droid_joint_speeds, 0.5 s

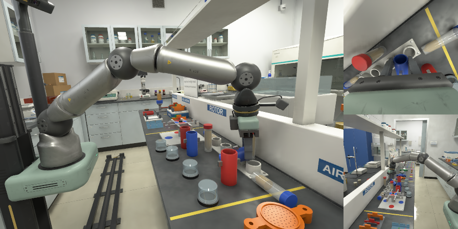R joints 28 54 -1 52 9 70 -2, 667 -314 59, 12 7 -99, -48 -87 -13, 41. Torso joints 446. Camera 342 -735 283, 22 96 -20, 97 -23 -5

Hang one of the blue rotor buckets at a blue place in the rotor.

[-0.01, -0.06, -0.01, -0.04, -0.01, 0.07, 0.03, 0.73, 0.000]
